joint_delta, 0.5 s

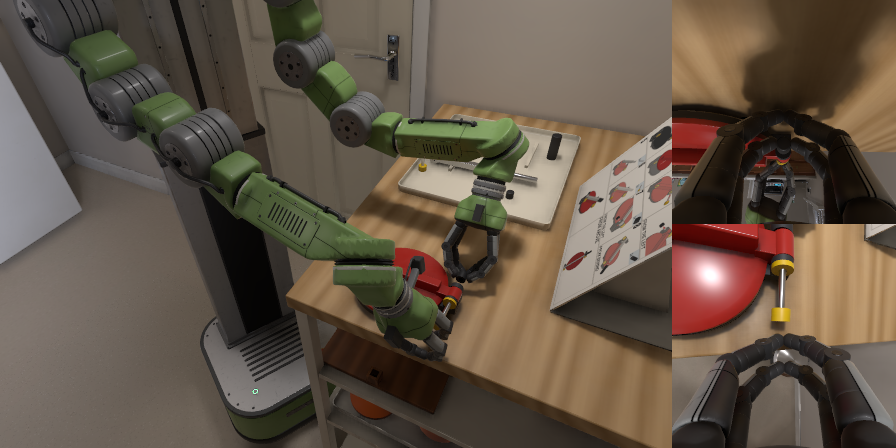R joints -21 40 26 16 45 -81 6, 643 115 34, 10 41 -90, 82 47 31, 0, tips 18 -7 146, 18 6 146, -18 7 146, -18 -6 146. L joints 28 4 30 64 76 -118 -133, 550 280 27, 29 -51 -81, 87 50 0, 0, tips 19 6 146, 18 -7 146, -18 -15 147, -18 15 146. Torso joints 798. Base. Camera 968 -202 671, -68 35 -64, 51 86 -7

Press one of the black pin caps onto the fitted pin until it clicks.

R477496495498488523510500t500503498i500497499m500497498r500503498 L503500496490494516475500t500497499i500503499m500505498r500495498 T506 B500500500
